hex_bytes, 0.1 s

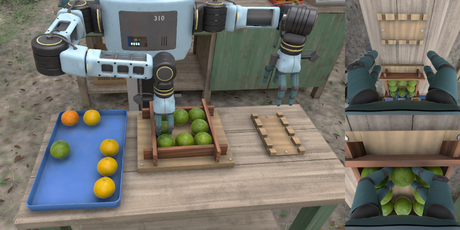R -11 621 675, 0 100 0, -10 0 99, 36, tips 19 -26 131, 19 27 131, -19 26 131, -19 -26 131. L 340 492 711, 0 100 0, 10 0 -99, 100, tips 19 58 131, 19 -58 131, -19 -58 131, -19 58 131. Base. Camera 692, 2 65 76, 100 -3 0

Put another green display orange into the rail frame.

8008007E8800800800CCA8007C080D80084080D80085A80D8007A680D8008008008008008001C8800800800800800800800800800800800800800800800
